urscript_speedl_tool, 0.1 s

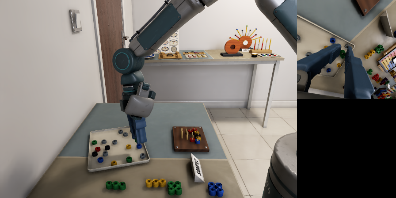R -36 370 575, 11 97 -22, 44 -25 -86, 17. Base. Camera 432, -1 38 93, 100 3 0

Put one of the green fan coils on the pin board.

speedl(in_tool([0.201, 0.009, -0.022, 0.01, -0.10, 0.63]), a=5)
rq_move(219)
set_base([0.000, 0.000, 0.00])
